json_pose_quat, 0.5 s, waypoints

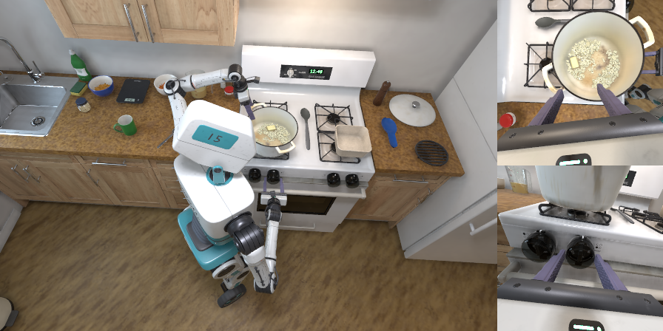R 410 72 859, 54 78 -32, 82 -57 1, 74. L 441 362 1124, 28 -13 -95, -42 -91 0, 84. Base. Camera -154 -531 2216, 31 46 -83, 85 -52 2
{"right": {"position": [0.410, 0.072, 0.859], "rotation": [0.267, -0.720, -0.376, -0.518], "gripper": 0.074}, "left": {"position": [0.441, 0.362, 1.124], "rotation": [0.032, 0.964, -0.215, 0.153], "gripper": 0.084}, "base": [0.000, 0.000, 0.000]}

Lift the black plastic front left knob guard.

{"right": {"position": [0.399, 0.061, 0.902], "rotation": [0.209, -0.794, -0.414, -0.394], "gripper": 0.068}, "left": {"position": [0.440, 0.362, 1.124]}}
